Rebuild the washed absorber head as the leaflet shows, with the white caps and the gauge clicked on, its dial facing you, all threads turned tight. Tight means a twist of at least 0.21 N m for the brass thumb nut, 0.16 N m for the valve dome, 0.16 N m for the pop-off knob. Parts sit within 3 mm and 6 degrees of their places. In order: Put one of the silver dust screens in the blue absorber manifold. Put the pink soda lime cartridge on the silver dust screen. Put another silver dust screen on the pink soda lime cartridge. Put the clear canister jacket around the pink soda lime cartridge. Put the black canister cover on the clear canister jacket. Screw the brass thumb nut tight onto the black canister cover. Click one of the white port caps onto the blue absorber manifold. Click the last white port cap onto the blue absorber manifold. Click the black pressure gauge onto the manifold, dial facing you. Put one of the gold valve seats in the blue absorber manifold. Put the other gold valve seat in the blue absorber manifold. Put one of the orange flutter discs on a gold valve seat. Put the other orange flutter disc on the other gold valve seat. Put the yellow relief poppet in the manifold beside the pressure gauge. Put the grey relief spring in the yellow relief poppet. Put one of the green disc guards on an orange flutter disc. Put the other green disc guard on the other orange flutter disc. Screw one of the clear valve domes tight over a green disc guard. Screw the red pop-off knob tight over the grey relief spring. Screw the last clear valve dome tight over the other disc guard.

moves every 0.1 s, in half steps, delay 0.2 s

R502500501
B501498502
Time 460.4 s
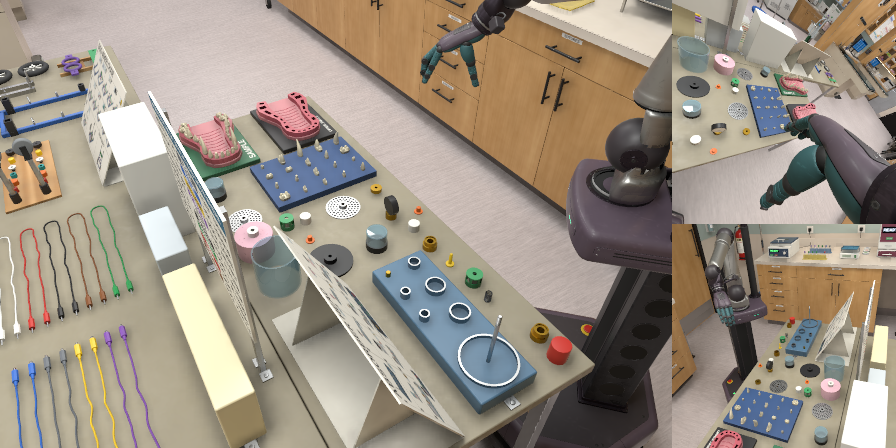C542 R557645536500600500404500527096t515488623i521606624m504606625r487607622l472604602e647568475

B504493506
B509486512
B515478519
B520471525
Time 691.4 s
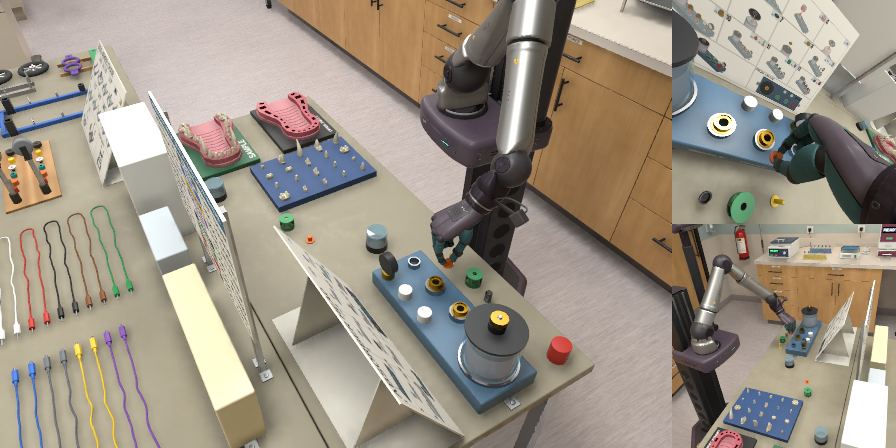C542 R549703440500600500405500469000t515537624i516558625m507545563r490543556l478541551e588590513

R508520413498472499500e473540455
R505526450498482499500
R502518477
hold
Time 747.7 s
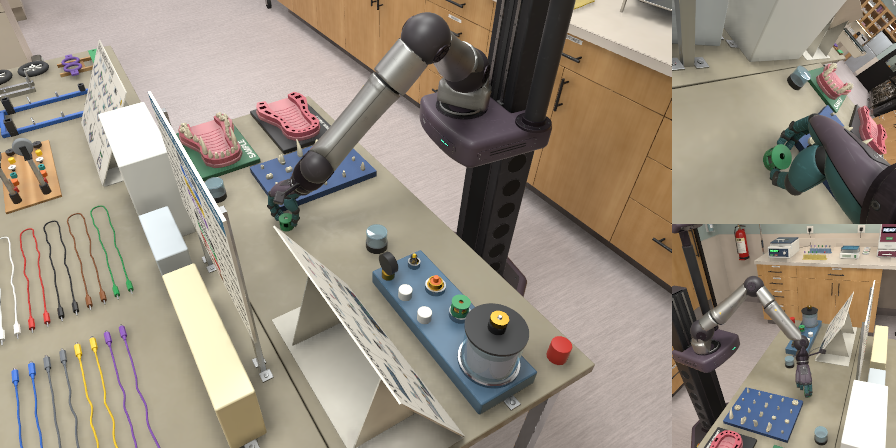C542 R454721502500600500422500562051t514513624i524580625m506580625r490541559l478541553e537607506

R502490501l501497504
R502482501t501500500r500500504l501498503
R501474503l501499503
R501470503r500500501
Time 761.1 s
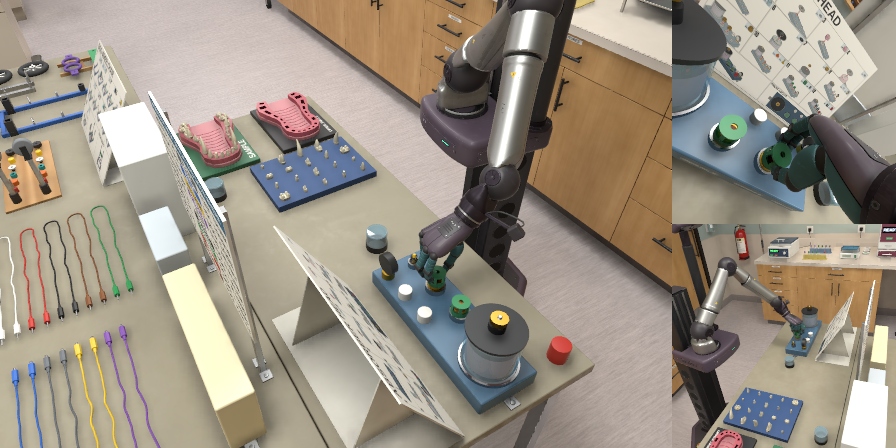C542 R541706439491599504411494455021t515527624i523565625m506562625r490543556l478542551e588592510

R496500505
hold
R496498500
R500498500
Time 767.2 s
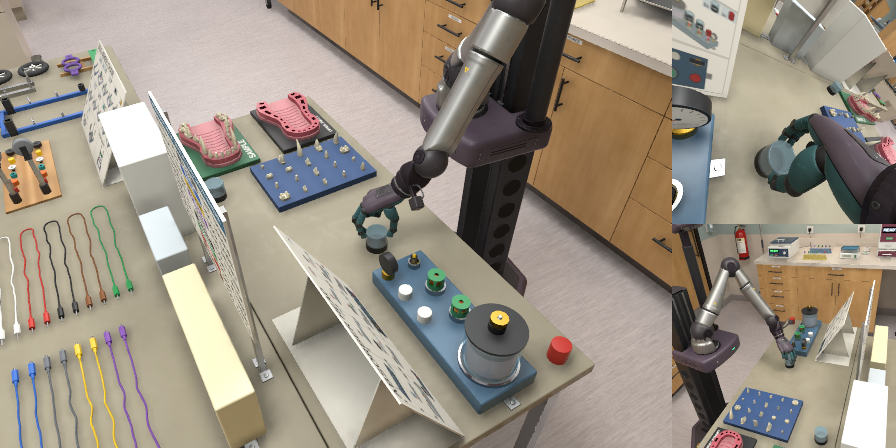C542 R511716482500600500400500510048t515514624i524577626m506577625r490541566l479539560e580591510

Rt502524496i499492499m499490498l501500497
R499494502t502521496i499490499m500490498r500500497l501501497
R499490502t502522495i499488498m500488497r500500497l501501497
R499482502t501521496
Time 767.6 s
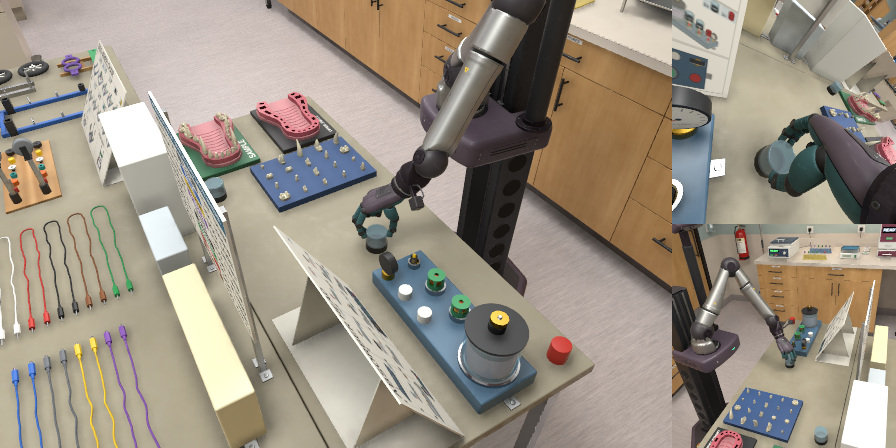C542 R511716482500600500400500510045t515517624i524578625m506577625r490541563l479539557e580591510

R501478503r500500497l500500498
R501474503
R501474503r500501497l500500498
R501480503
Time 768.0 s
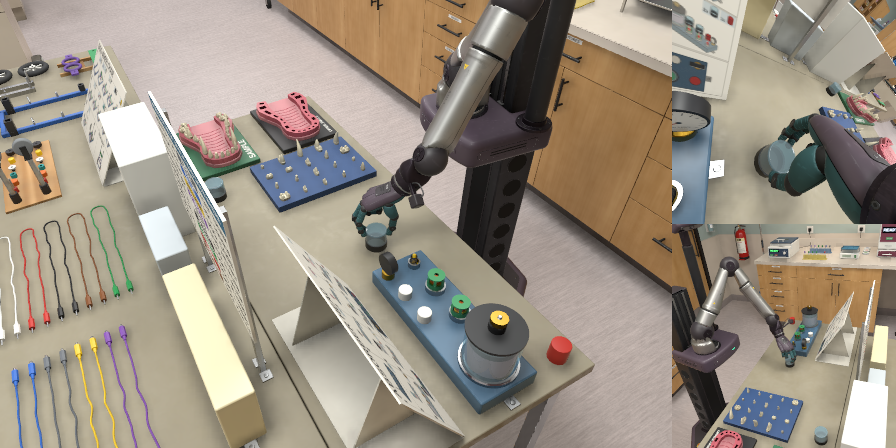C542 R511714482500600500400500510045t515517624i524577625m506576625r490541560l479540554e580589512

hold
Rr499501499l500501499
hold
hold
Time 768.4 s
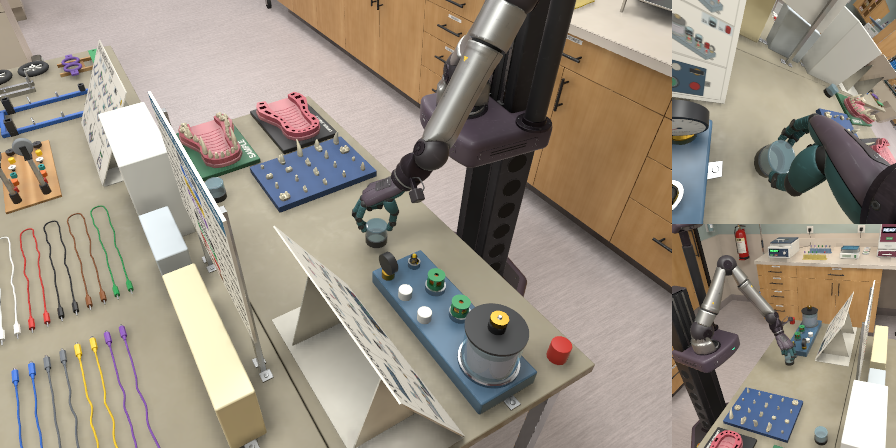C542 R511711482500600500400500510045t515517624i524577625m506576625r490542557l479540552e579587514

R502476501500496500500r500501499l500501499
R504454495500490500500
R514424482500480500500
R525410465500474500500
R542414437500466500500
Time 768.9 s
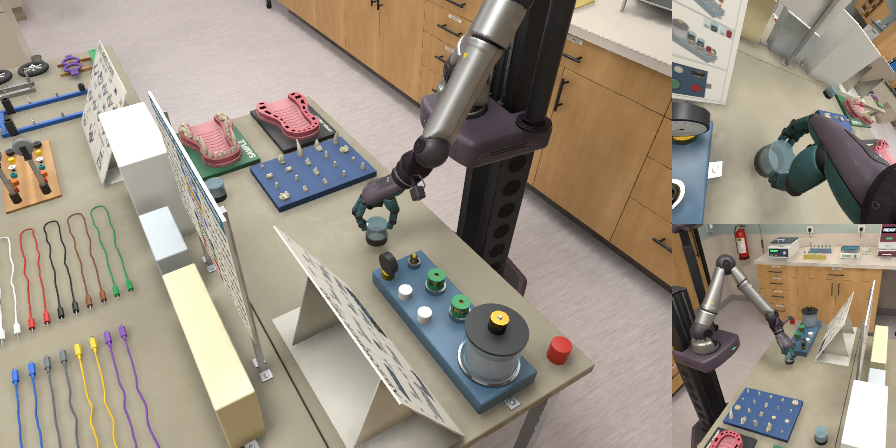C542 R512707481500600500400500507045t515517624i524577625m506576625r490543556l478542551e579584519

R557432415500464500500
R568454398500460500500
R574472389500460500500
R575484385498458499500
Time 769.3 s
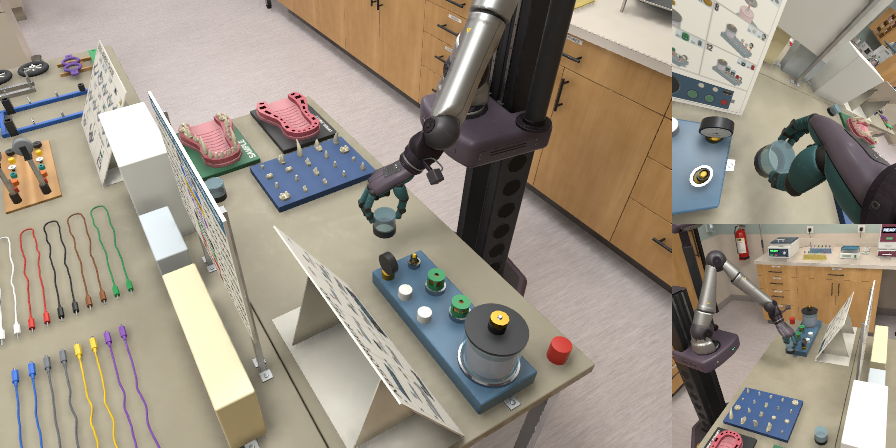C542 R518694471500600500401500489045t515517624i524577625m506576625r490543556l478542551e579578528

R578488384498458499500
R578488384498458499500
R578488384500458500500
R576490384500458500500
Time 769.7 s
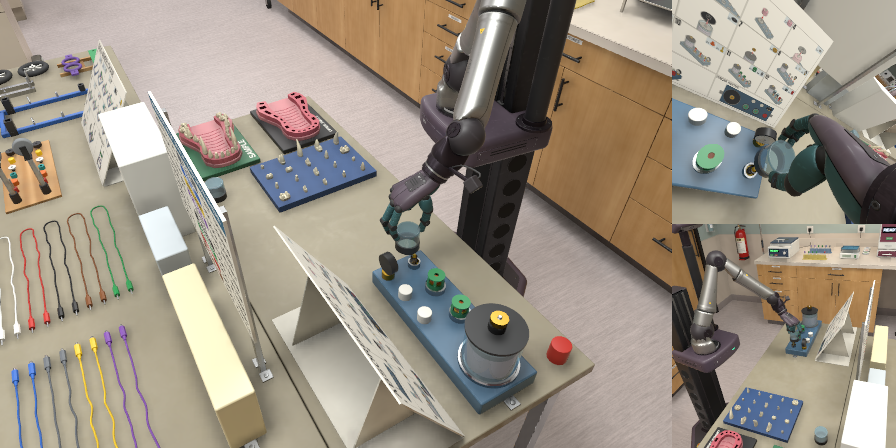C542 R532691450500600500407500463045t515517624i524577625m506576625r490543556l478542551e580580524

R575492385500460500500
R574496389498462499500
R567502400498468499500
R552514424499476497500
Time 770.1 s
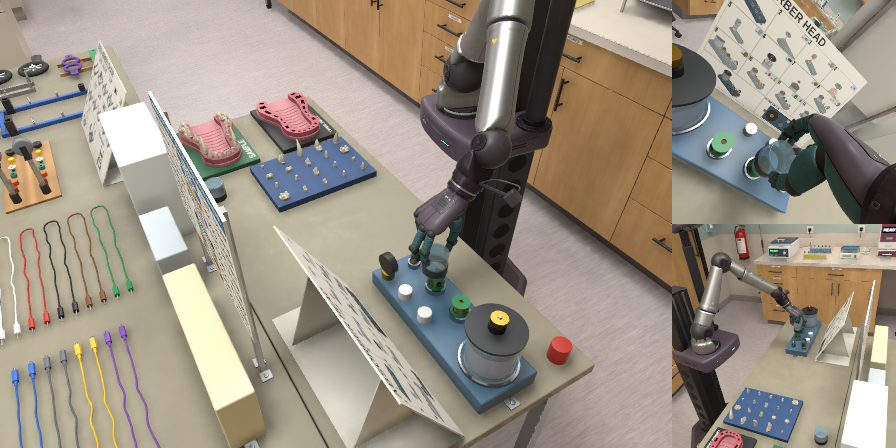C542 R543690433499600501416500446045t515517624i524577625m506576625r490543556l478542551e580585518

R535524449498484499500
R518522475498490499500
hold
hold
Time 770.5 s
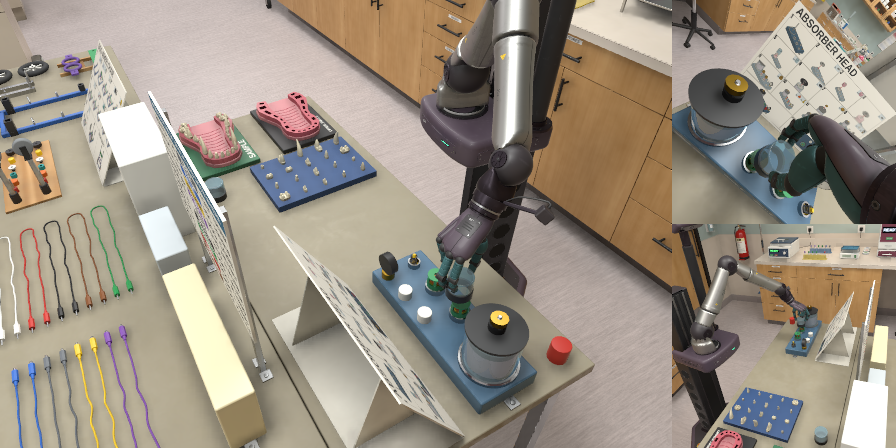C542 R551693420500600501425500434045t515517624i524577625m506576625r490543556l478542551e580589512

hold
hold
R501500503
R501502503
R501508503
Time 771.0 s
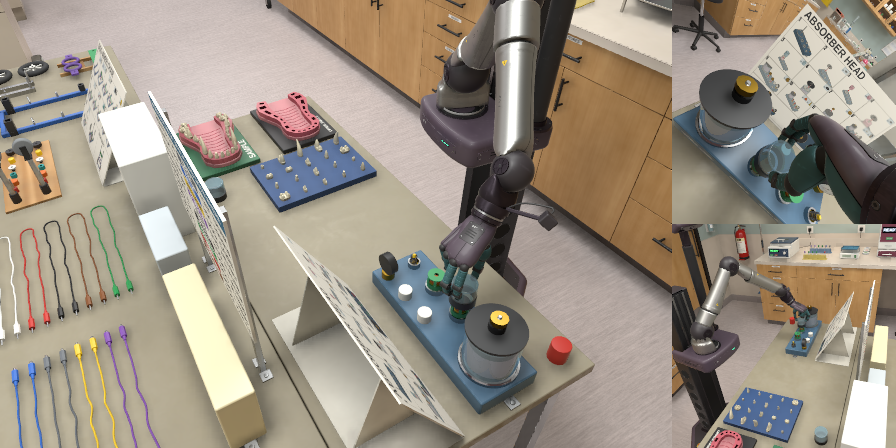C542 R551694420500600500425500434045t515517624i524577625m506576625r490543556l478542551e580590511

R499514502
R499520502
R501526503
R501528503
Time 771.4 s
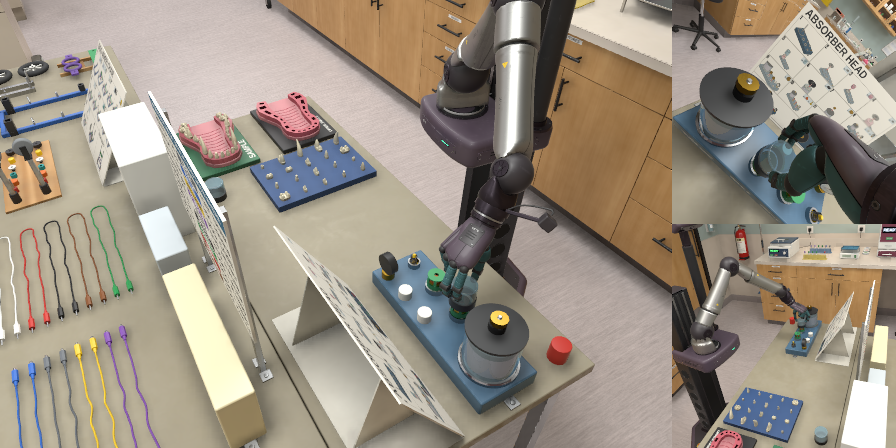C542 R551696419500600500425500434045t515517624i524577625m506576625r490543556l478542551e580591510

R501528503
R499522502
R499518502
R501514503
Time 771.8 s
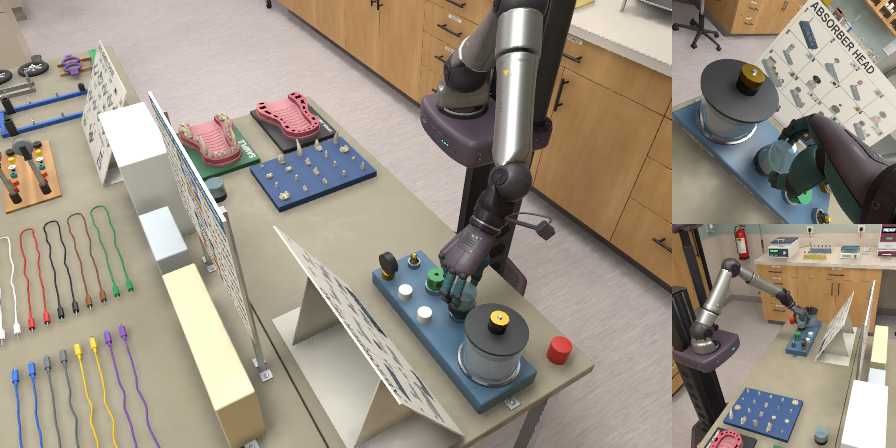C542 R551700419500600500425500434045t515517624i524577625m506576625r490543556l478542551e581593508

R501510503t502522495i498488498
R501508503
R499508502
R501508503
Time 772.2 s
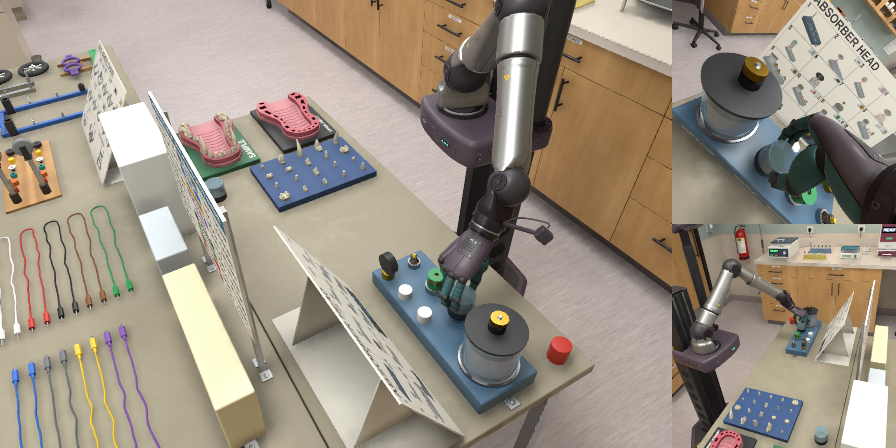C542 R551703419500600500425500434045t515517624i524577625m506576625r490543556l478542551e582594507

R501508503
R501506503
R501506503
hold
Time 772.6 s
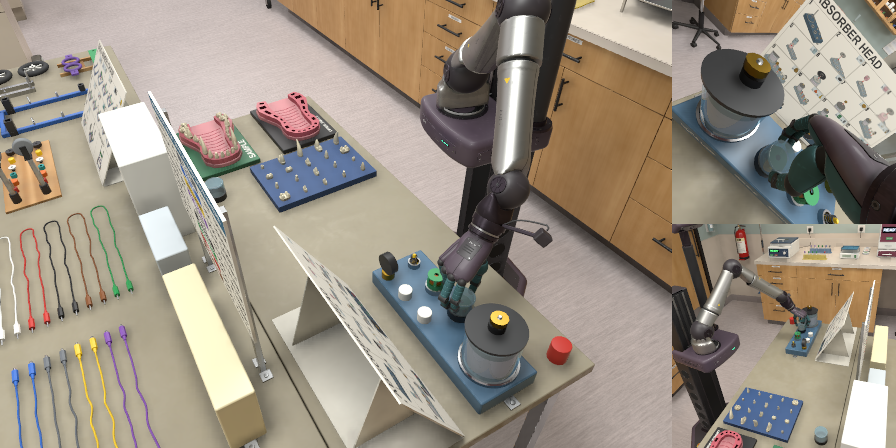C542 R551704419500600500425500434045t515517624i524577625m506576625r490543556l478542551e582595507

R501502503
hold
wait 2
R499500502500538500500e515518484
R499500502500578500500
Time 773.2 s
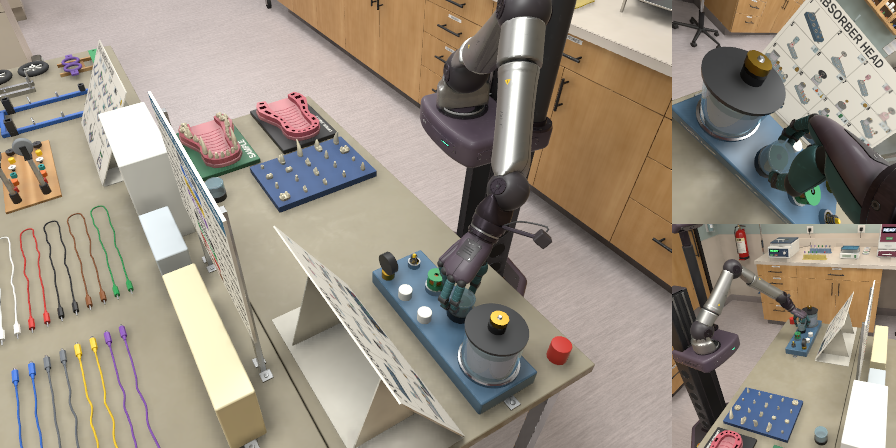C542 R551705419500600500425500434045t515517624i524577625m506576625r490543556l478542551e582595506

R501498503500610500500
R501498503500616500500
R503498503500586500500
R503498503500550500500
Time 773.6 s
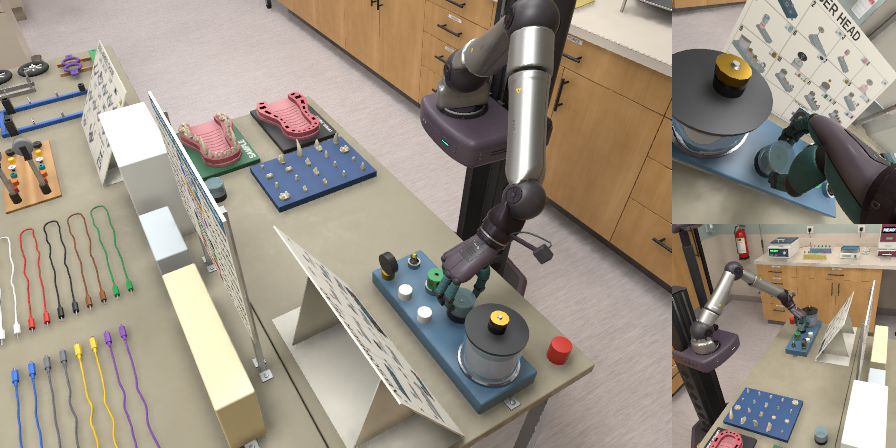C542 R551705419500600500401500483045t515516624i524576625m506576625r490543556l478542551e588602501

hold
hold
hold
hold
